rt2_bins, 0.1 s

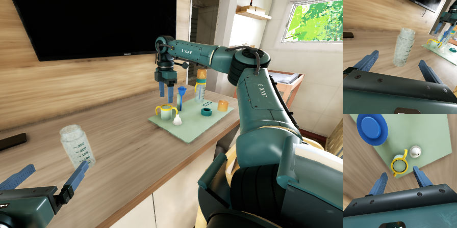R 483 -479 114, 1 1 -100, -94 34 0, 70. L 430 -52 75, 72 -67 -17, -68 -73 -1, 110. Base. Head -49 29. Camera 89 -68 338, 58 -66 -48, -75 -66 0

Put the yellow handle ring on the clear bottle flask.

0 128 128 128 128 128 128 93 127 128 128 128 128 128 0 128 128 128 128 128
